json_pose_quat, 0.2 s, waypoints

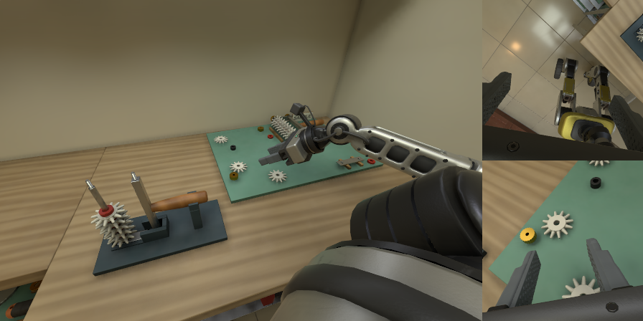R 363 -444 949, 76 20 -61, 25 -97 -1, 53. L 365 233 1301, 0 0 -100, 0 -100 0, 110. Base. Head -46 37. Camera 101 -62 1270, 56 -57 -60, -72 -70 0
{"right": {"position": [0.363, -0.444, 0.949], "rotation": [0.059, -0.891, -0.111, -0.437], "gripper": 0.053}, "left": {"position": [0.365, 0.233, 1.301], "rotation": [0.001, 1.000, 0.001, 0.000], "gripper": 0.110}, "base": [0.000, 0.000, 0.000], "head": [-0.798, 0.639]}

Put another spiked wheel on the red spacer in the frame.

{"right": {"position": [0.336, -0.459, 0.936], "rotation": [0.064, -0.891, -0.128, -0.432]}, "base": [-0.001, 0.000, 0.000]}
